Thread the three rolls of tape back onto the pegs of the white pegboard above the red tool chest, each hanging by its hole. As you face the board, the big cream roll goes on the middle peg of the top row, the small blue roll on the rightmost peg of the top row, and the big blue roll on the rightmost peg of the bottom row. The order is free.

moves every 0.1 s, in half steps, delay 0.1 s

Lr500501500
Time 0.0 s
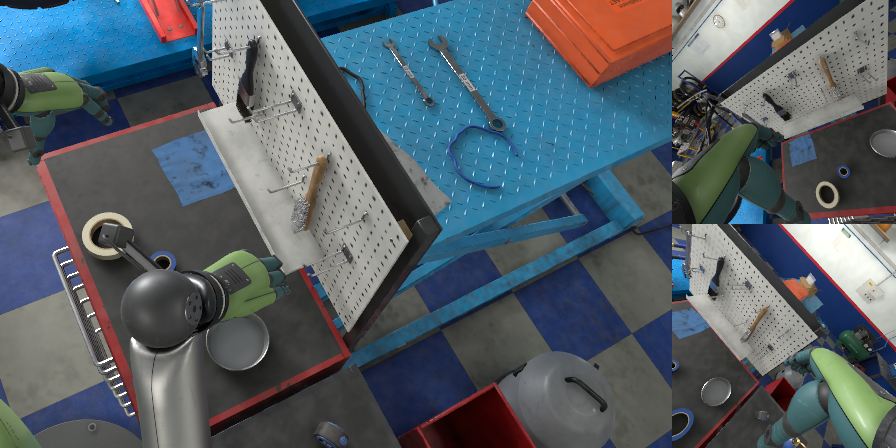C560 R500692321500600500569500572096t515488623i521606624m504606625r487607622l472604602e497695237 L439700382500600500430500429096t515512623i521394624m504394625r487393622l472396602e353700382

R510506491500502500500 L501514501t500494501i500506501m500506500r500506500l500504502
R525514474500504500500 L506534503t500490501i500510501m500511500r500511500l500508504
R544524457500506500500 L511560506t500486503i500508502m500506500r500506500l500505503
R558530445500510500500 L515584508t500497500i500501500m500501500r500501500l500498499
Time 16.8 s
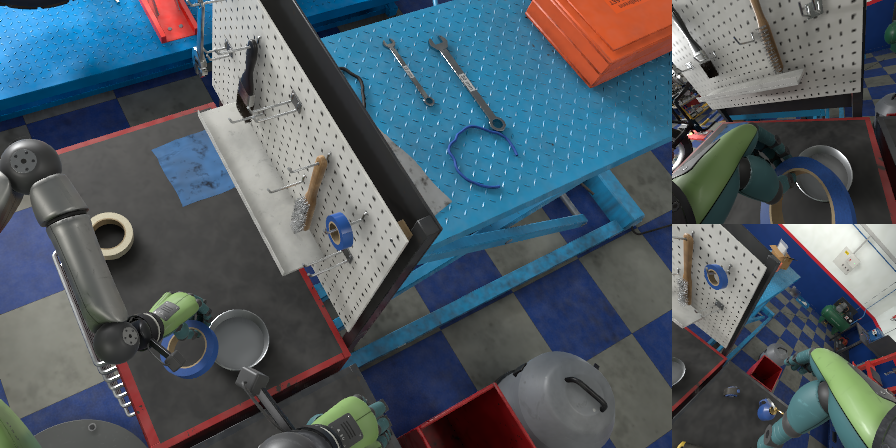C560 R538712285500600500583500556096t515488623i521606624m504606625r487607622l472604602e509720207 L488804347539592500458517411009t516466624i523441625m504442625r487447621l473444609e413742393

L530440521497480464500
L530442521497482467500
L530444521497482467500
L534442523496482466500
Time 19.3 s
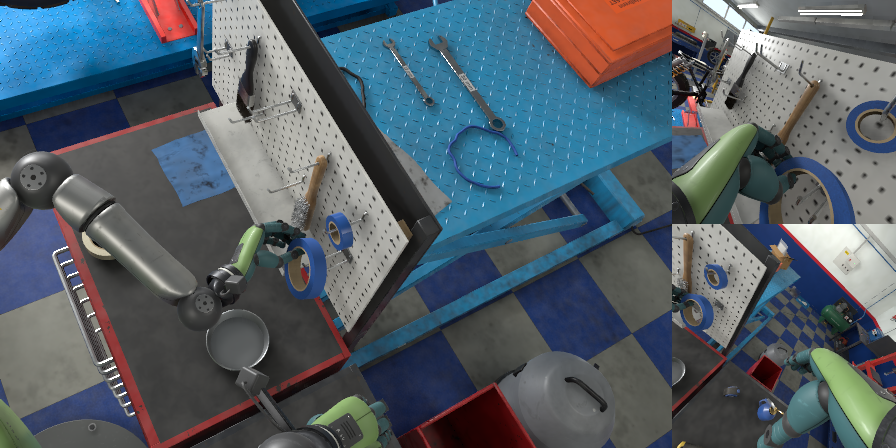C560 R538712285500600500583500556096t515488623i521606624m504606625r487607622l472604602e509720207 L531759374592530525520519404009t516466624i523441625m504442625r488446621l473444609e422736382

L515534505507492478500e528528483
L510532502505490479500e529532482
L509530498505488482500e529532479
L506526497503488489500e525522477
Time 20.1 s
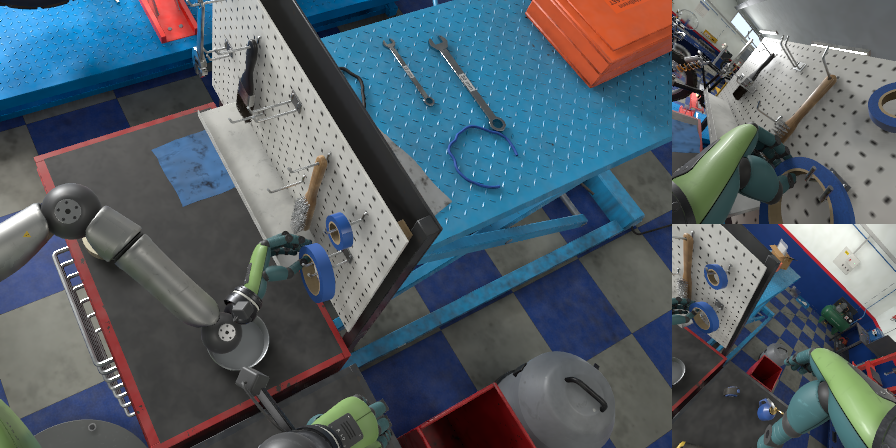C560 R538712285500600500583500556096t515488623i521606624m504606625r487607622l472604602e509720207 L535769375593508537535520409009t516466624i523441625m504442625r488446621l473444609e432746375

hold
L499500499t501485495i498509497m501503499r500502499
Lt501500500i500501500m500501500r500501500
Lt500501500i500499500m500499500r500499500l500499500
Lt500501500i501499500m500498500r500498500l500498500
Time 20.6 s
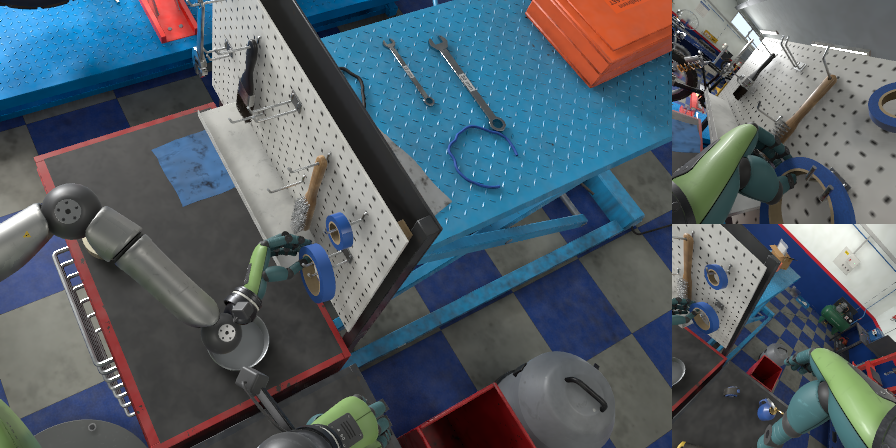C560 R538712285500600500583500556096t515488623i521606624m504606625r487607622l472604602e509720207 L535769375593508537535520409012t516468624i523441626m504442625r487446621l473444609e432746375

Lt500501500i500498500m500497500r500497500l500497500
Lt500502500i500497500m500497500r500497500l500496500
Lt500508500i499491500m500492500r500487500l500492500
L496500498t499511500i499488500m500488500l499485500
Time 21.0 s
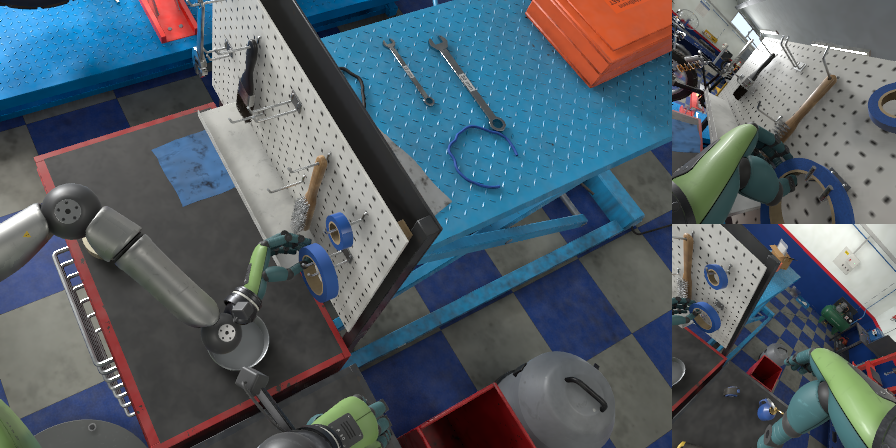C560 R538712285500600500583500556096t515488623i521606624m504606625r487607622l472604602e509720207 L535769375593508537535520408017t516470624i523438626m504438625r488442621l473440609e432746375

L478498490i499491500r500490500
L457500482i499495500r500492500l500490500
L433506483500500506500e473474524
L413514490498502510500i499499500m500499500r500496500e461446522
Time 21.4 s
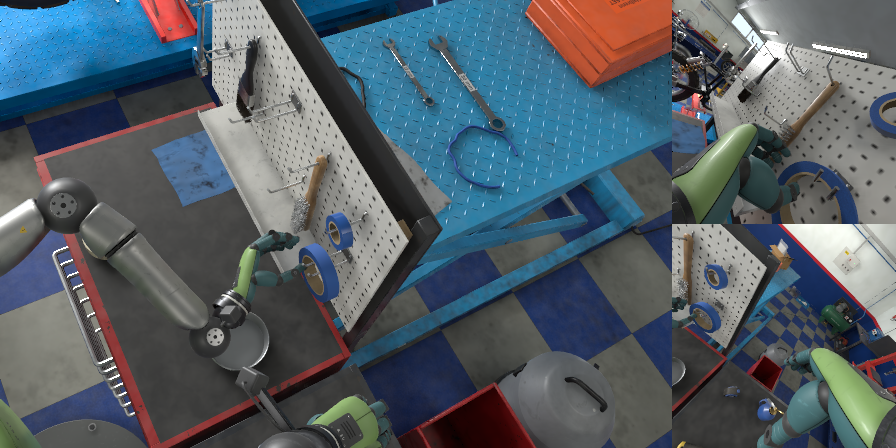C560 R538712285500600500583500556096t515488623i521606624m504606625r487607622l472604602e509720207 L530769373593508537535520408037t515479624i522427626m504427625r487430621l472426609e430745377

L402522505496504520500t500502500i499497500m500497500r500496500l500497500e448422520
L399530519496506528500t500502500e436432531
L404536531494506532500i500498500e426456543
L409538537493506534500
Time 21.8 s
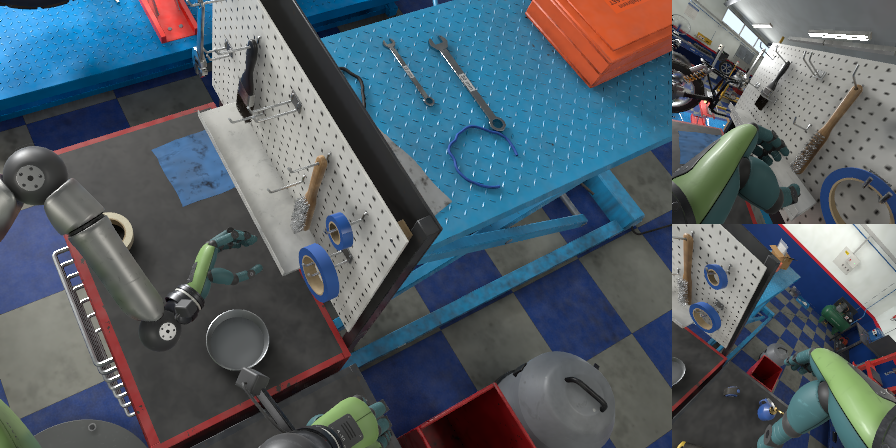C560 R538712285500600500583500556096t515488623i521606624m504606625r487607622l472604602e509720207 L507775374591524533528523407042t515481624i521424626m504424625r487424621l472422609e419732383

L413538538493508536500
L422536539494508538500
L426536540494508538500e413490541
L430538539493508536500e413496538
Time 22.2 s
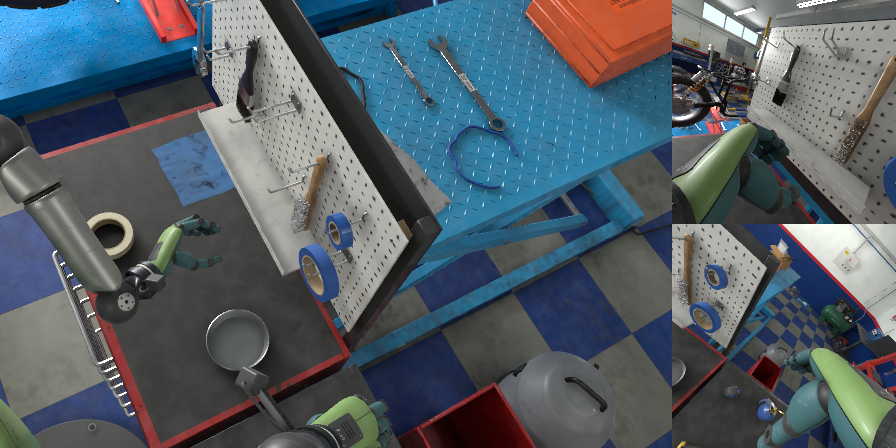C560 R538712285500600500583500556096t515488623i521606624m504606625r487607622l472604602e509720207 L489784383583549527516525404043t515482624i521424626m504424625r487424621l472422609e402726393

L433538539493508536500
L436538540493508536500
L437538541493508536500
L437540541493508536500e423508519
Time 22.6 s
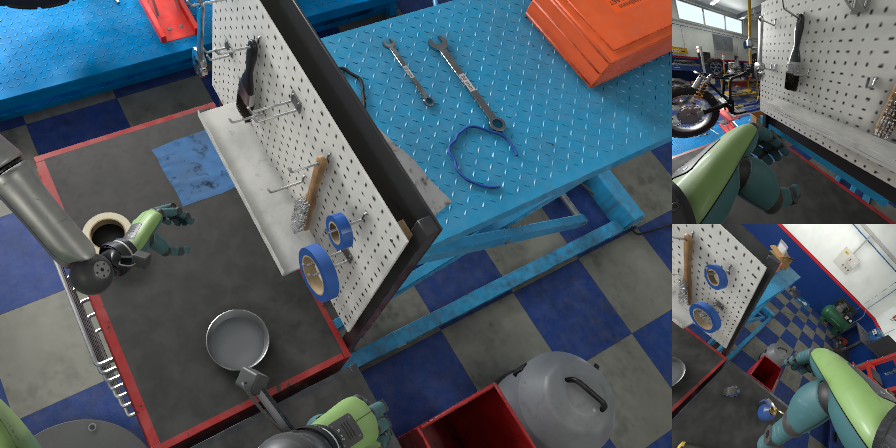C560 R538712285500600500583500556096t515488623i521606624m504606625r487607622l472604602e509720207 L474794391568571519503522403043t515482624i521424626m504424625r487424621l472422609e384725399

L440542541493508536500e421532526
L440544541493508536500e425546528
L440546541494508538500e431546522
L440548544495510537500e435548518
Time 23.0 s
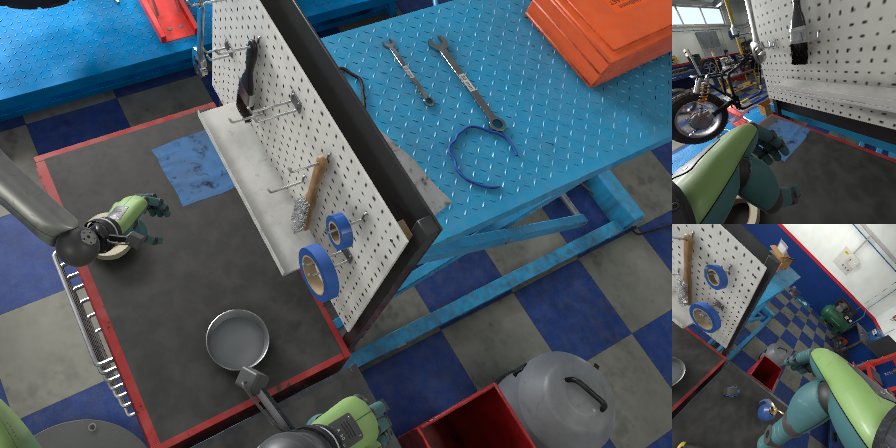C560 R538712285500600500583500556096t515488623i521606624m504606625r487607622l472604602e509720207 L460803400547587511492516402043t515482624i521424626m504424625r487424621l472422609e367731404

L438552545494510535500e438552516
L436558545493508536500e447548510
L433564545493508536500e453548508
L434566544496508534500e459544505
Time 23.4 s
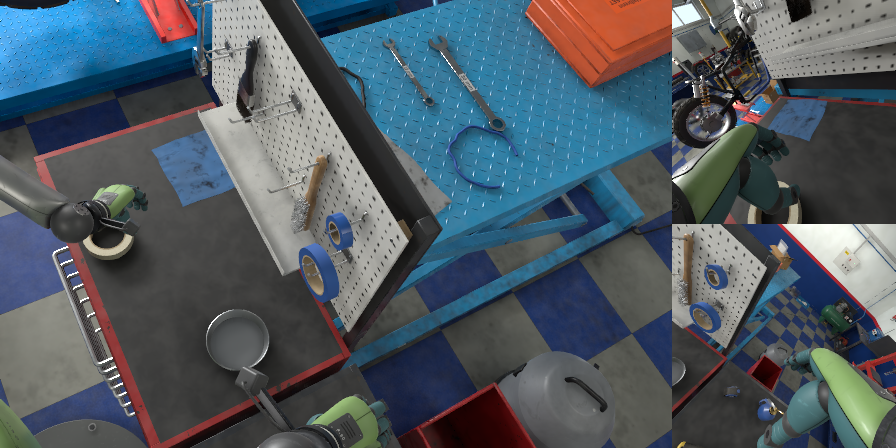C560 R538712285500600500583500556096t515488623i521606624m504606625r487607622l472604602e509720207 L447814408526596505483509402043t515482624i521424626m504424625r487424621l472422609e354741407

L437568541496508531500e466546504
L443566536496506525500e470544503
L455556525498504518500e479532500
L470540514
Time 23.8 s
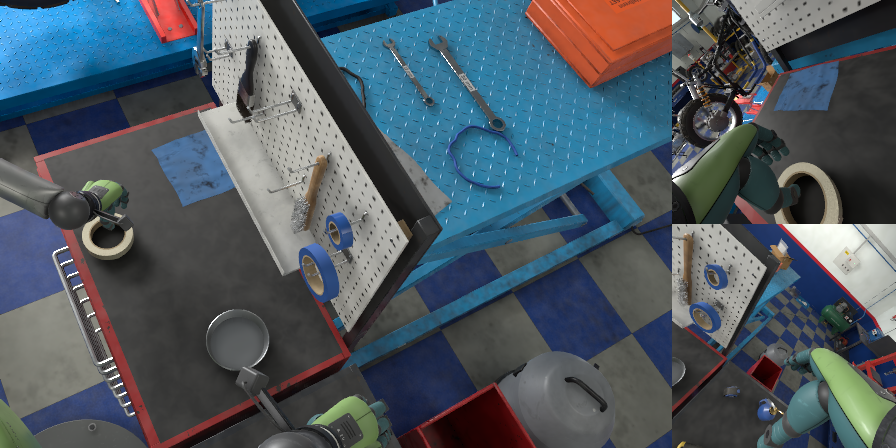C560 R538712285500600500583500556096t515488623i521606624m504606625r487607622l472604602e509720207 L432830417502600500476500403043t515482624i521424626m504424625r487424621l472422609e345751408

L487520506500500503500
hold
L500500500
hold
L501500501t500497500i500504500m500502500r500503500l500502500
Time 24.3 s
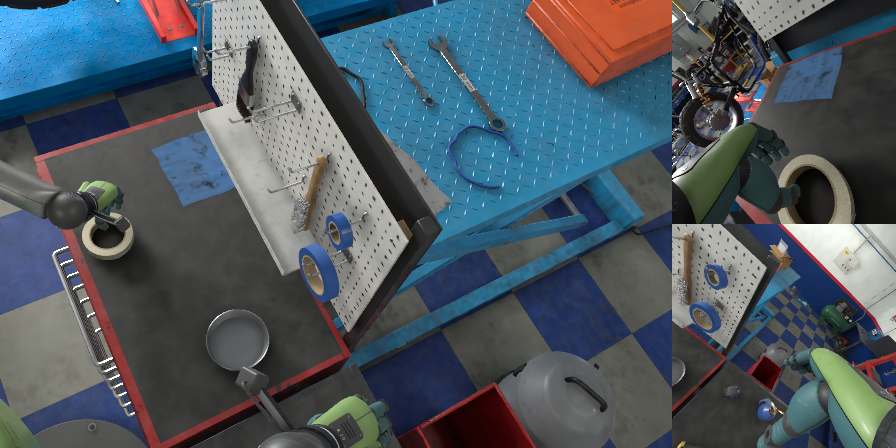C560 R538712285500600500583500556096t515488623i521606624m504606625r487607622l472604602e509720207 L429834419500600500476500403043t515482624i521424626m504424625r487424621l472422609e343754408

L505512509t500495500i500506500m500505500r500505500l500505500
L508524515501500499500
L506530513t500498500i500502500m501500500r500503500
L502532509t501490498i500506498m500502499r500506500l500506500
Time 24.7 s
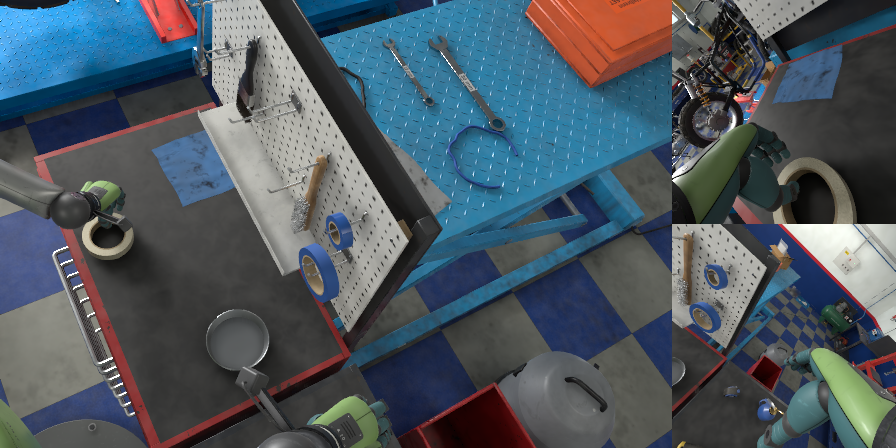C560 R538712285500600500583500556096t515488623i521606624m504606625r487607622l472604602e509720207 L430837421500600500476500403033t515477624i521430626m504428625r487428621l472426609e345755409

L501530504t500497500i500506500m500504500r500504500l500505500
L501524501t500497500i500504500r500505500l500505500
L500514500t499500501i500502501m500503501r500505500l500505500
Lt500498500i500505500m500504500l500506500
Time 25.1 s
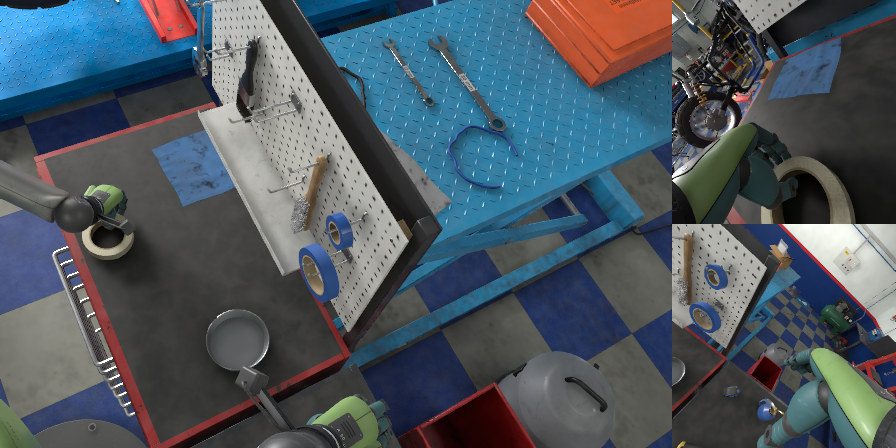C560 R538712285500600500583500556096t515488623i521606624m504606625r487607622l472604602e509720207 L430843421500600500476500403025t515473624i521435625m504432625r487434621l472432609e347757409

Lt500497500m500505500r500505500l500506500
Lt500496500i500506500m500505500r500505500l501506500
Li500505500m500505500r500505500
Lt500497500i500505500m500505500r500504500
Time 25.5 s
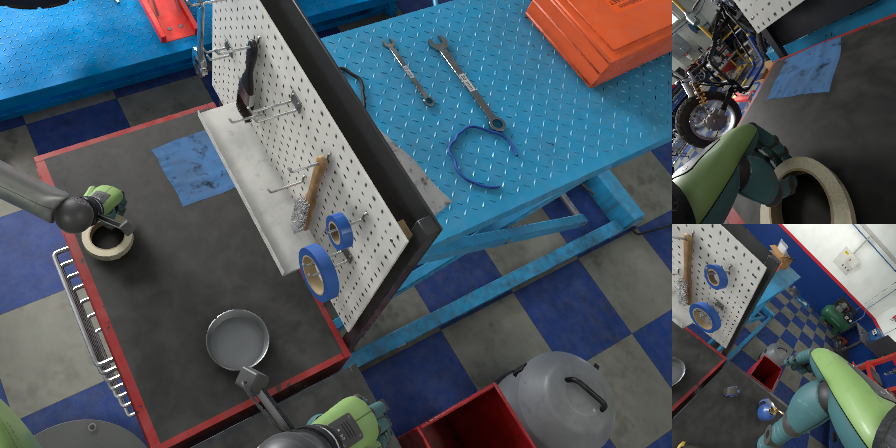C560 R538712285500600500583500556096t515488623i521606624m504606625r487607622l472604602e509720207 L430843421500600500476500403016t515470624i521440626m504437625r487440622l472440609e347758409

Lt500501500i500501499m500505500l500501500
Lt500498500i500503499m500500499r500503500l500502500
Lt501486496i499508497m500502499r500504500l500503500
Lt503474491i499514495m500504498l500503500
L500496500t503469487i499518493m500507497
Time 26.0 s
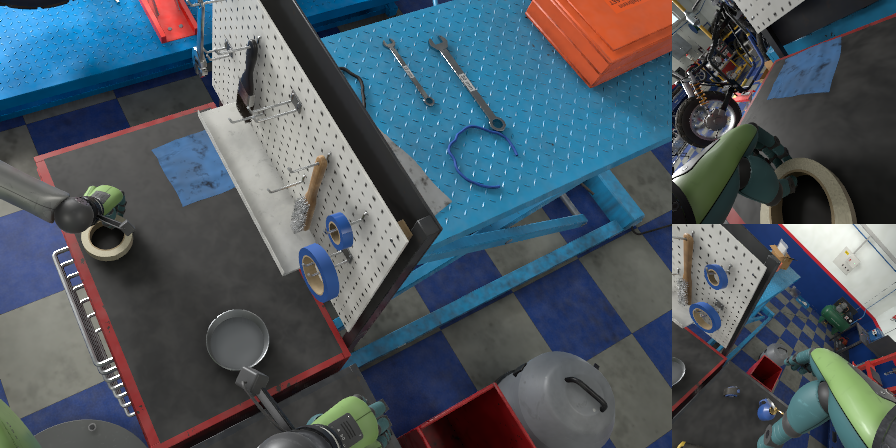C560 R538712285500600500583500556096t515488623i521606624m504606625r487607622l472604602e509720207 L430843421500600500476500403013t515469624i521442626m504441625r487445622l473443609e347758409

L501478499t503472488
L504452499t503472488i499520492m501509496r500502500l500501500
L508424500499498496500
L513406499498494489500i497519492r501505498l500501500e478466490
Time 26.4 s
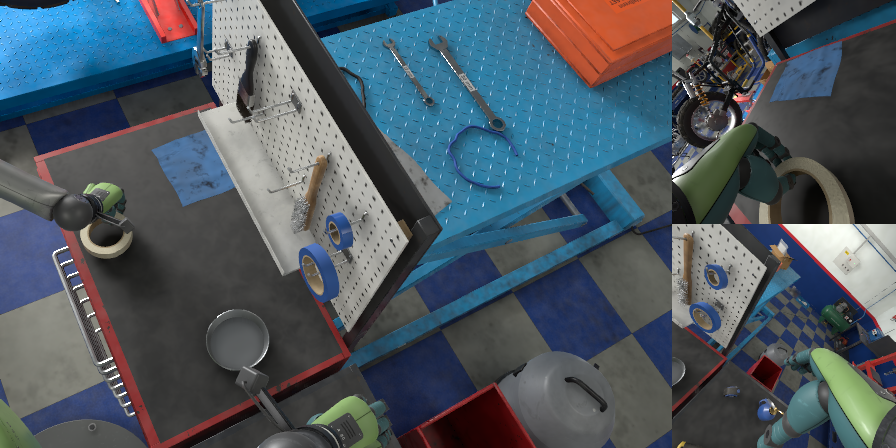C560 R538712285500600500583500556096t515488623i521606624m504606625r487607622l472604602e509720207 L431838421500600500476501403010t515467624i523442626m504441625r487446622l473445609e346756409

L518394499499492482500t504470487i495517493r501506497
L524394497498490477500
L528398498498486474500i498518492r500503499
L533398497498486472500
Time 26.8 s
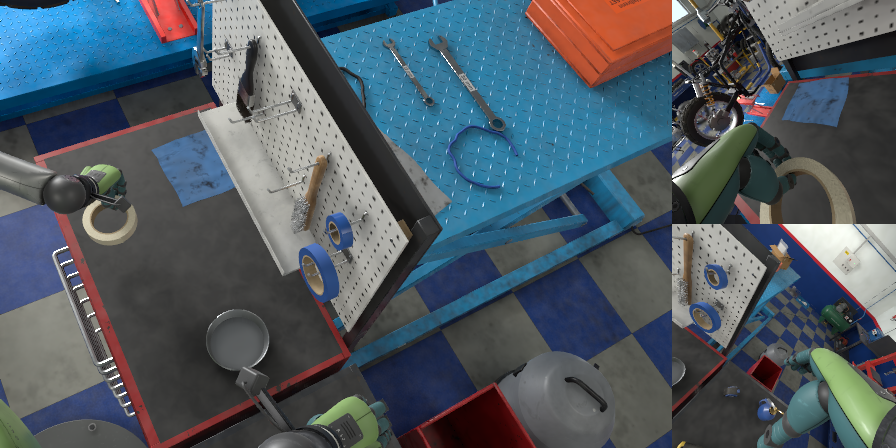C560 R538712285500600500583500556096t515488623i521606624m504606625r487607622l472604602e509720207 L434819421510599500480502402010t515467624i521442626m505442624r488449621l473446609e340750407

L536398497497486467500e493476493
L536400497497484467500e499474493
L538404498499482466500i499519492m500507497r501500500e507476496
L541408498499484466500e511480498
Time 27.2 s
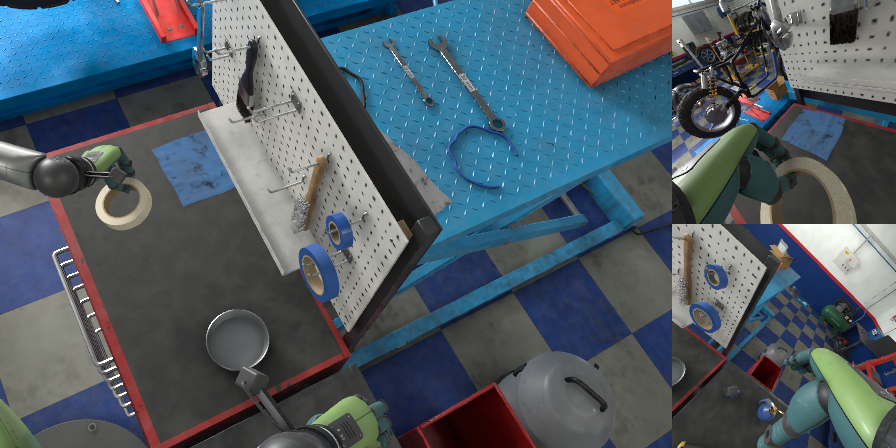C560 R538712285500600500583500556096t515488623i521606624m504606625r487607622l472604602e509720207 L443794420535594501494504400010t516467624i521442626m504442624r487449621l473446609e339745405

L544412498499484466500e516480499
L544412498497484464500t503471487r500503498e521478500
L547412498497484464500
L547414498499484466500t503472488i496517493
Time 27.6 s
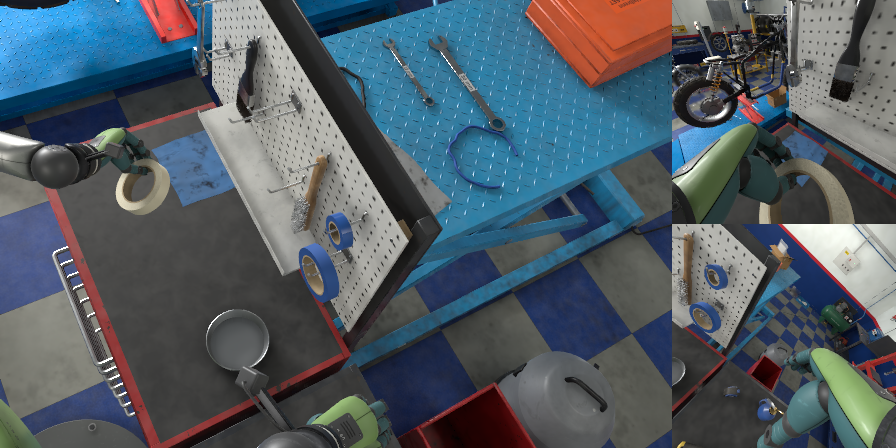C560 R538712285500600500583500556096t515488623i521606624m504606625r487607622l472604602e509720207 L453774420558582506507503400010t516467624i524443626m504441625r488447622l473446609e342740405

L548416499497484467500
L551414500497484467500
L557410500499484466500e550466495
L559412500499484466500
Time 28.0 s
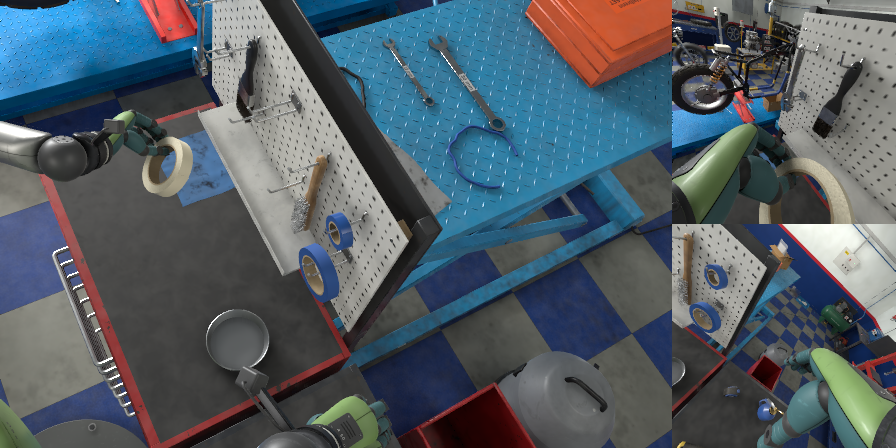C560 R538712285500600500583500556096t515488623i521606624m504606625r487607622l472604602e509720207 L465755420575565513519497402011t515467624i522442626m504441625r487448621l473446609e350735405

L561414501499484469500
L562416503498486472500
L562420506500488476500
L559426508500490479500
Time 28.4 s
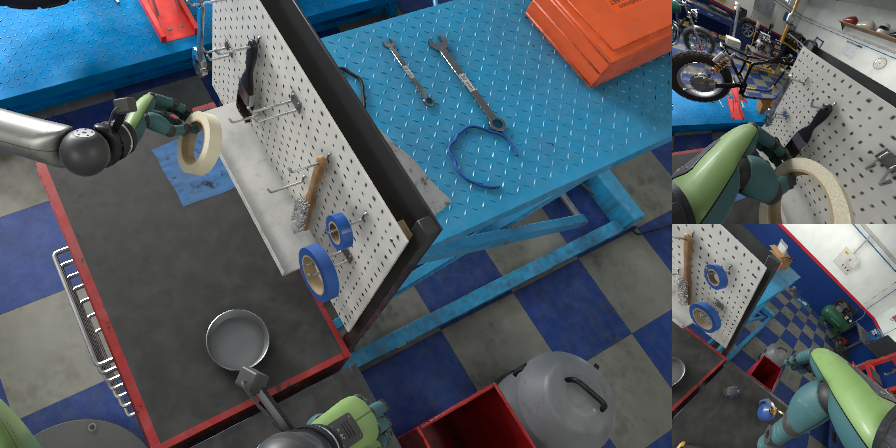C560 R538712285500600500583500556096t515488623i521606624m504606625r487607622l472604602e509720207 L478736421586547521529491405011t515467624i522442626m504441625r487448621l473446609e363728403

L548444508499494487500
L534462507500498494500
L517480504
hold
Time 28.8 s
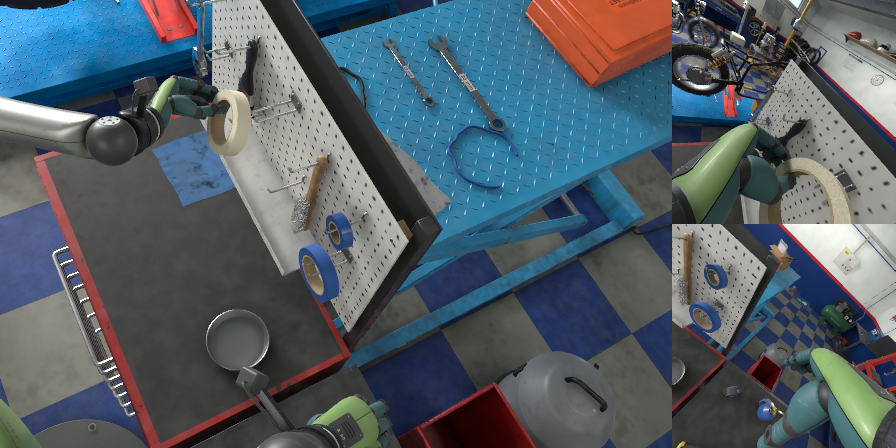C560 R538712285500600500583500556096t515488623i521606624m504606625r487607622l472604602e509720207 L488723422589538525532487406011t515467624i522442626m504441625r487448621l473446609e374724401

Li498518492m500508496r501502500
hold
L501500501
L512502513502500493500e504500499
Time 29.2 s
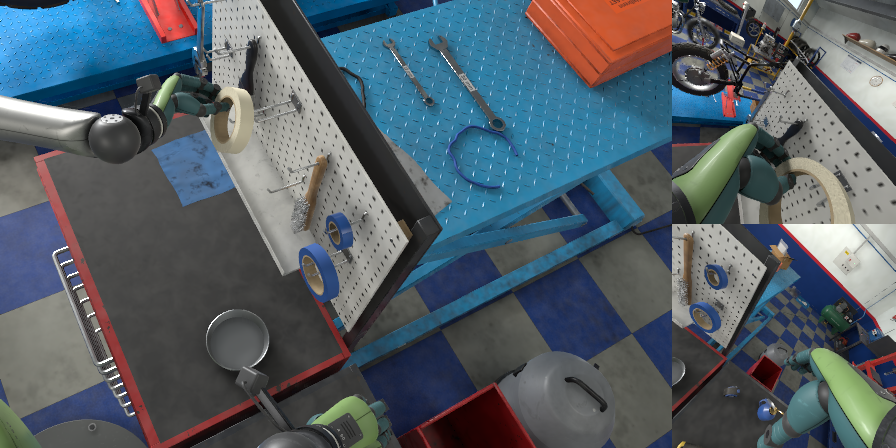C560 R538712285500600500583500556096t515488623i521606624m504606625r487607622l472604602e509720207 L490722422589538525532487406010t515467624i520442626m504442624r488448622l473446609e374724400

L524504524503498489500t504471487i500519492
L531510526502498490500
L534514523502500490500
L532520520503500489500
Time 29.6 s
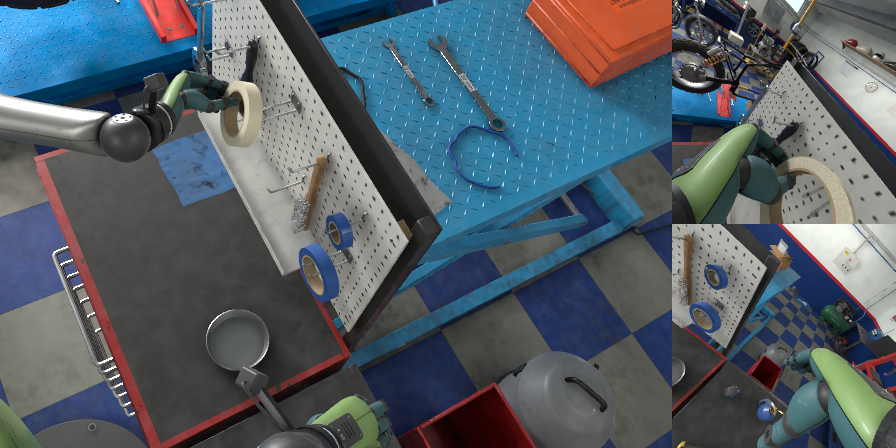C560 R538712285500600500583500556096t515488623i521606624m504606625r487607622l472604602e509720207 L494723426591532527532487406010t515467624i517442626m503442624r488448622l473446609e377725400

L528526515503498486500
L525530512507494480500
L519532509507492478500
L514532503507492478500
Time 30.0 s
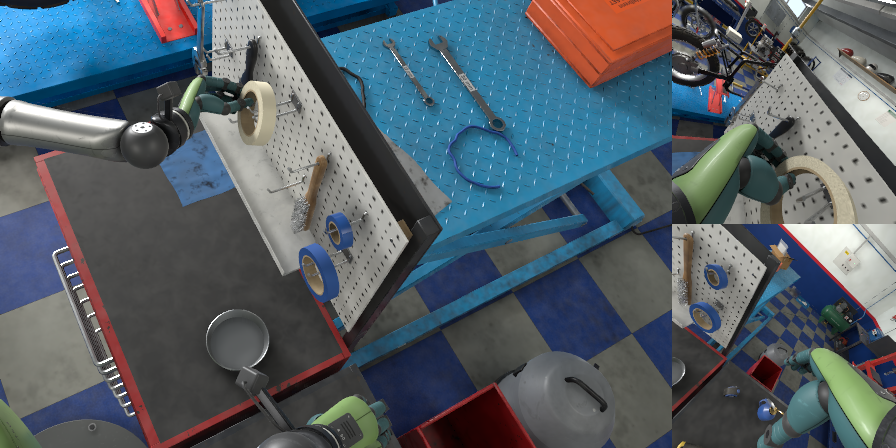C560 R538712285500600500583500556096t515488623i521606624m504606625r487607622l472604602e509720207 L501728430593521529532486406010t515467624i516442626m503442624r488449621l473446609e382730402

L510530499508490482500t503472488i503521492
L507526499505488487500
L504520499503488492500
hold
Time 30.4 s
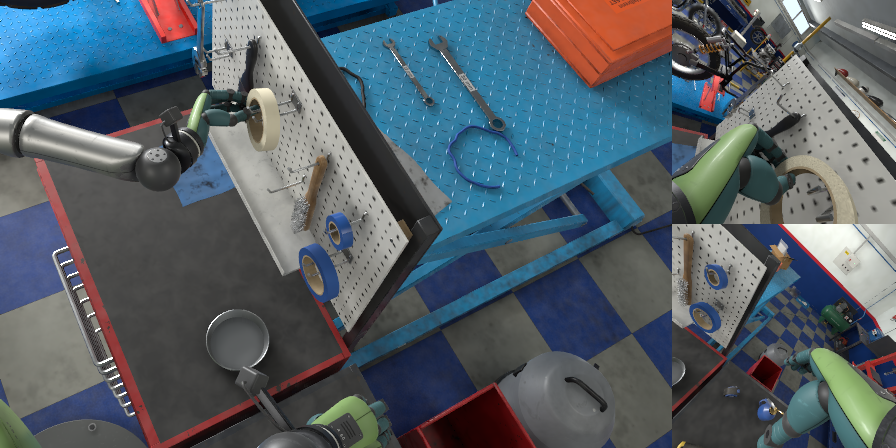C560 R538712285500600500583500556096t515488623i521606624m504606625r487607622l472604602e509720207 L503734431593507537537486408010t514467624i516441626m503442624r488449622l473446609e386735403

L500502500
hold
hold
Lt502479492i504518493m501505498r500501500
L499500499t501493498i502506498m500502499r500501500
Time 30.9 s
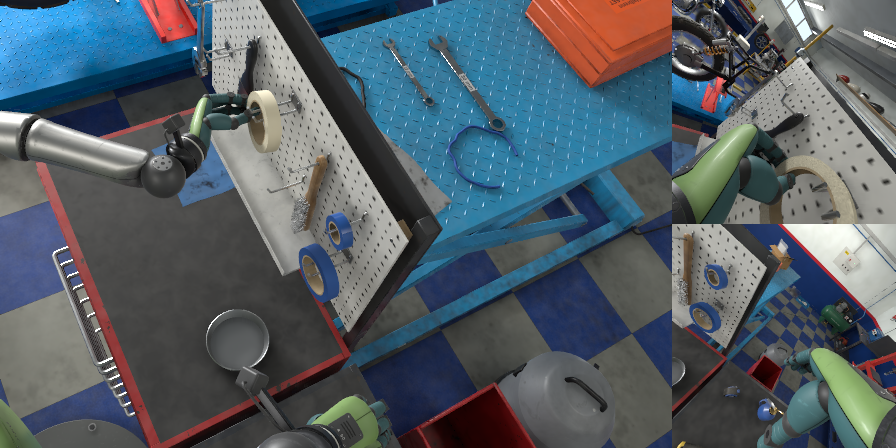C560 R538712285500600500583500556096t515488623i521606624m504606625r487607622l472604602e509720207 L503735431592505539540486409010t514467624i516441626m503442624r488449622l473446609e387736403

Lt500501500i499499500m500499500r500499500l500499500
Ll500498500
Lt501500500i498497500m500498500r500498499l500497500
L496500498t501501500i499497500m500498500r500498499l500497500
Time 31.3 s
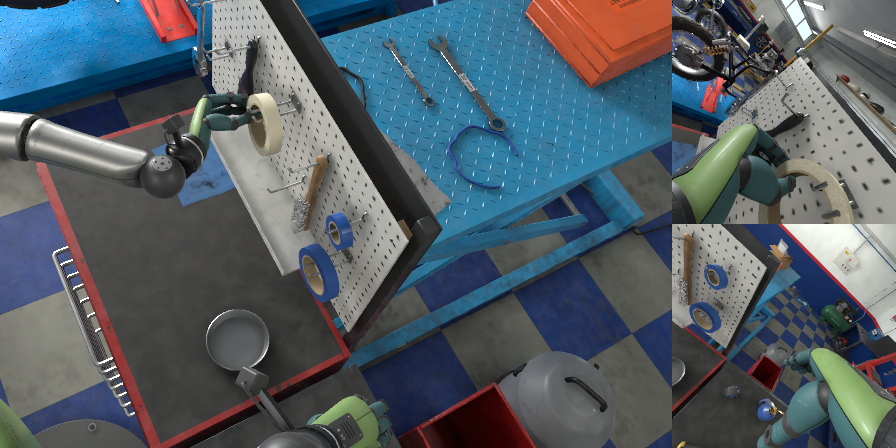C560 R538712285500600500583500556096t515488623i521606624m504606625r487607622l472604602e509720207 L503735431592505539540486409014t514469624i517441626m503441624r488447622l473445609e387736403

L479500489t501504500i499493500m500494500r500492500l500493500
L460500480t501510499i500488499m500489500r500485500l500486500
L440498470t501511500i503489500m500489501r500487500
L431498463t500507500i503492499r500489500l500490500e442490507
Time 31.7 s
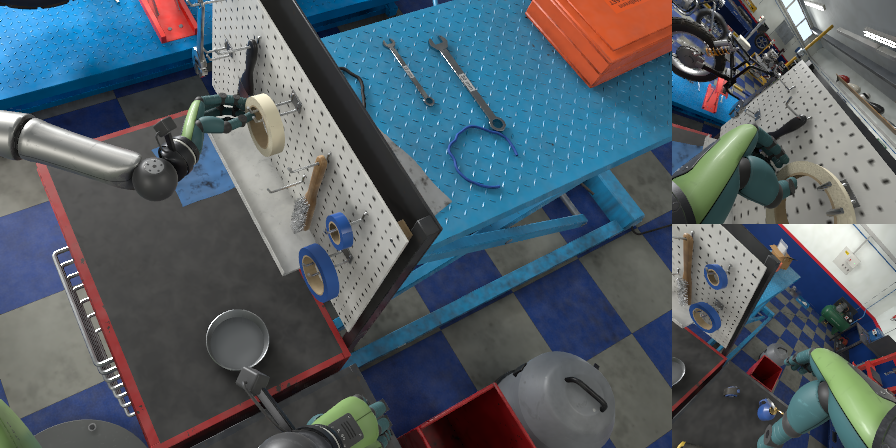C560 R538712285500600500583500556096t515488623i521606624m504606625r487607622l472604602e509720207 L499735428592505540540486409025t515474624i516434626m503434624r488439622l472437610e383735404

L424498458t500502501i504497500m501497501r500493500l500493500
L423498460
L435500467t500499500
L454500477
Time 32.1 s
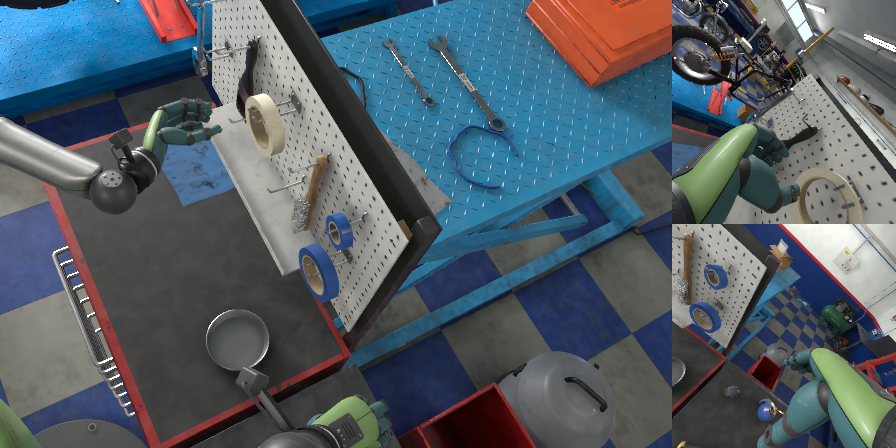C560 R538712285500600500583500556096t515488623i521606624m504606625r487607622l472604602e509720207 L483734420592505539540486409039t515480625i520426625m504427626r488427622l472425610e370734405

L478500488
hold
hold
hold
